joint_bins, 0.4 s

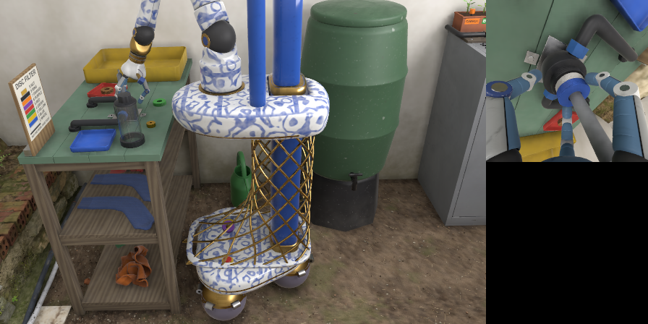R joints 51 28 30 139 32 -7 -59, 430 -126 886, 39 -1 -92, 92 -2 39, 71, tips 0 -51 147, 34 19 146, -35 21 147. Torso joints 569. Base. Camera -33 1415 1528, 2 -85 -53, -100 0 -3

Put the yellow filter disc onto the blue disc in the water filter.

128 128 128 128 128 128 128 222 128 110 128 147 139 128 110 139 128 128 128 128 128
